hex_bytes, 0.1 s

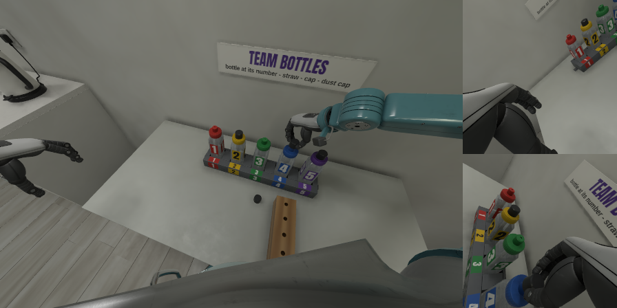R 216 388 361, 4 100 3, -44 -1 90, 23, tips 15 25 124, 21 64 125, 4 64 126. L -428 330 198, 0 100 0, -26 0 -96, 85, tips 15 3 124, 21 -97 125, 4 -97 125. Base. Camera 622, 0 78 62, 100 0 0

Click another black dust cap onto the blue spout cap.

80B806846800800800EAD8008008008008008008008008008008008008008008001EA800800800800800800800800800800800800
